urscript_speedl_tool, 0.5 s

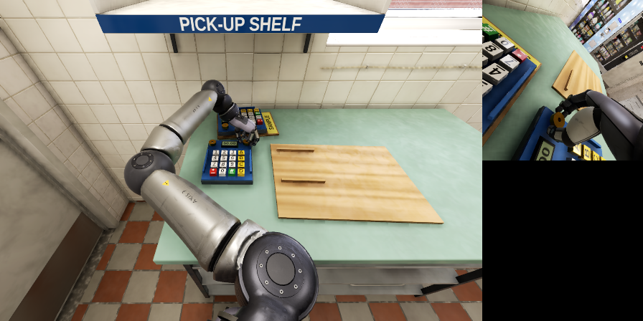R 18 417 517, 0 100 3, 98 0 -21, 24, tips 13 21 104, 20 58 105, 5 58 106, -8 37 47. Base. Head -67 45. Camera 457, 0 70 71, 100 0 0

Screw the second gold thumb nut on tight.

speedl(in_tool([0.000, -0.003, 0.000, 0.12, 0.19, -1.31]), a=5)
rq_move(152)
set_thumb([-0.004, -0.006, 0.000])
set_index([0.000, 0.004, 0.000])
set_middle([0.002, 0.005, -0.002])
set_ring([0.000, -0.004, 0.014])
set_base([0.000, 0.000, 0.000])
set_head([0.00, 0.00])
